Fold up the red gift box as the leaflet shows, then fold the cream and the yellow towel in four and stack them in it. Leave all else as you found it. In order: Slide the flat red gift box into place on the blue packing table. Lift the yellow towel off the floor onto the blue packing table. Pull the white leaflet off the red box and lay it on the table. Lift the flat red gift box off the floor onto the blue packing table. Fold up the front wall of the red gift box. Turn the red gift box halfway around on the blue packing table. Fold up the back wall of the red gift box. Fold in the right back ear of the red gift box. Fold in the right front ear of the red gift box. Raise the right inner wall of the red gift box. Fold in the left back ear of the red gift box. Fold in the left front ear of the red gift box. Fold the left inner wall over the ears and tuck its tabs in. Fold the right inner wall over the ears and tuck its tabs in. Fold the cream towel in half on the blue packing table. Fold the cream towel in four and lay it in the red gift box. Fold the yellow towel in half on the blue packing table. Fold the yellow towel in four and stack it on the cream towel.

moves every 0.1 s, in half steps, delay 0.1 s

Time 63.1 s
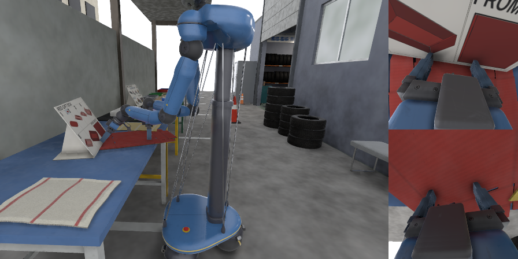C516 R425609587499600499477501597093e497564619 L359604557438577485477500597094e464557526

L486504497
L485504495
L483504496
L483504496
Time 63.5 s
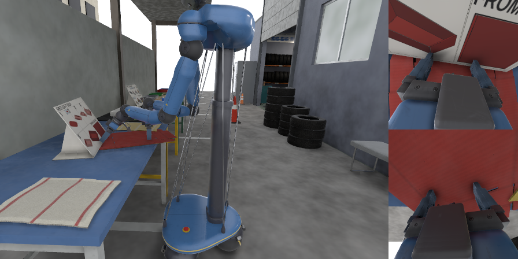C516 R424609587499600499477501597093e497564619 L358604557438577485477500597094e464557526

L482504495
hold
L485504495
L485504495
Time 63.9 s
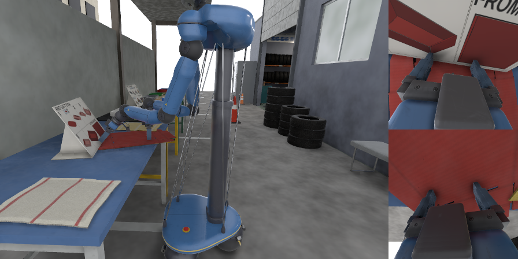C516 R424609587499600499477501597093e497564619 L357604557437577486478500597094e463557526

hold
L484504494
hold
L485506495
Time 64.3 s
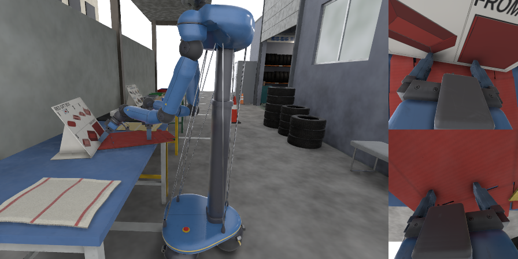C516 R424609587498600499477501597093e497564619 L356604557437577486478500598094e462557526

L484506494
L484506494
hold
L484506494
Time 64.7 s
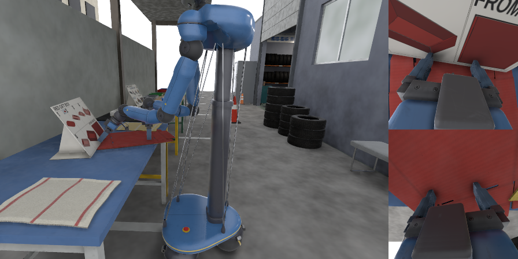C516 R424609587499600499477501597094e497564619 L356604557437577486478500598094e462556526

hold
L482506495
hold
L487506494
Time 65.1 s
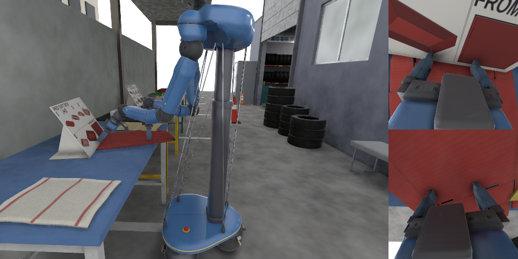C516 R424609587499600499477501597093e497564619 L355604557437577486479500598094e461556527

hold
hold
hold
hold
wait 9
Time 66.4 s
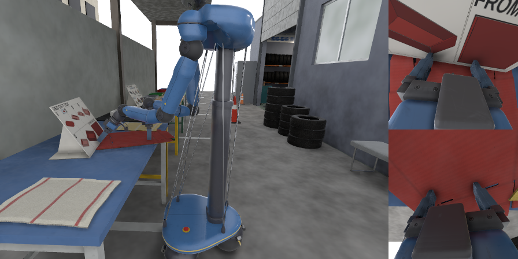C516 R424609587499600499477501597094e497564619 L355604557437577486479500598094e461556527

hold
hold
hold
hold
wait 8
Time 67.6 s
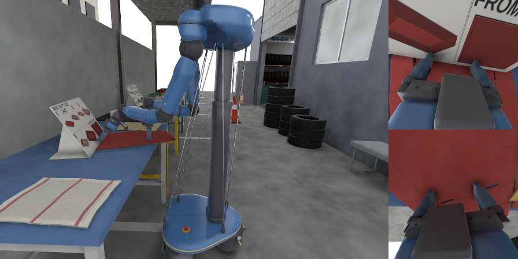C516 R424609587499600499477501597094e497564619 L355604557437577487479500598094e461556527

hold
hold
hold
hold
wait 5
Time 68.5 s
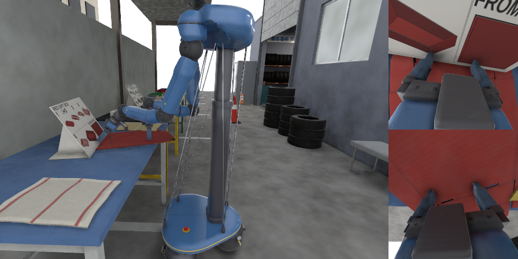C516 R424609587499600499477501597094e497564619 L355604557437577487479500598094e461556527

hold
hold
hold
hold
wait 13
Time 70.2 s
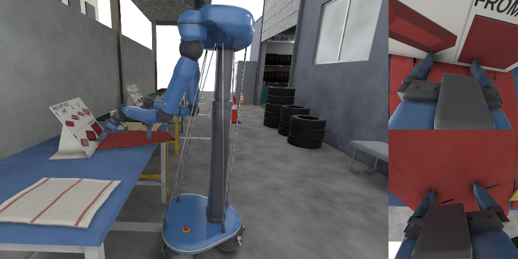C516 R424609587499600499477501597094e497564619 L355604557437577487479500598094e461556527

hold
hold
hold
hold
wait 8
